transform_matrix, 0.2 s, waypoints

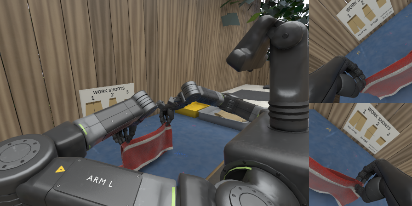R 511 -124 185, 15 0 -99, 99 0 15, 6, tips 16 40 122, 21 61 126, 4 60 126, -13 53 121, -28 55 109. L 508 112 185, 15 0 -99, -99 0 -15, 0, tips 17 -44 122, 20 -58 126, 4 -56 125, -13 -50 122, -28 -52 109. Base. Camera 15 406 491, 71 -65 -26, -68 -73 -3
right matrix: 0.001 0.989 0.146 0.511 1.000 -0.001 -0.004 -0.124 -0.003 0.146 -0.989 0.185; gripper: 0.006; thumb: 0.016 0.040 0.122; index: 0.021 0.061 0.126; middle: 0.004 0.060 0.126; ring: -0.013 0.053 0.121; little: -0.028 0.055 0.109
left matrix: -0.001 -0.989 0.150 0.508 -1.000 0.002 0.004 0.112 -0.004 -0.150 -0.989 0.185; gripper: 0.000; thumb: 0.017 -0.044 0.122; index: 0.020 -0.058 0.126; middle: 0.004 -0.056 0.125; ring: -0.013 -0.050 0.122; little: -0.028 -0.052 0.109
base: 0.000 0.000 0.000

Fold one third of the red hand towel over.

right matrix: 0.001 0.987 0.160 0.517 1.000 0.000 -0.004 -0.124 -0.004 0.160 -0.987 0.195; gripper: 0.000; thumb: 0.017 0.058 0.115; index: 0.020 0.045 0.121; middle: 0.004 0.052 0.122; ring: -0.013 0.053 0.122
left matrix: -0.001 -0.987 0.161 0.514 -1.000 0.002 0.003 0.112 -0.003 -0.161 -0.987 0.195; thumb: 0.018 -0.061 0.114; index: 0.020 -0.043 0.120; middle: 0.004 -0.049 0.122; ring: -0.013 -0.051 0.121; little: -0.027 -0.053 0.109
